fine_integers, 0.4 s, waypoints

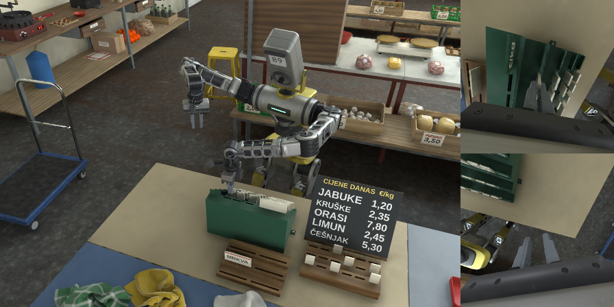R 371 -269 374, 1 0 -100, 69 -73 1, 24. L 481 -7 199, 0 0 -100, -97 -25 0, 5. Base. Camera 1429 651 1235, -66 -46 -59, -57 82 0
37082,-26939,37388,29140,11594,90,2391,48067,-699,19949,24789,-19289,61,492,0,0,0

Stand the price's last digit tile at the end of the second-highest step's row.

37111,-26919,37398,29139,11594,83,2391,48099,-690,18934,24799,-19299,33,0,-2,3,3
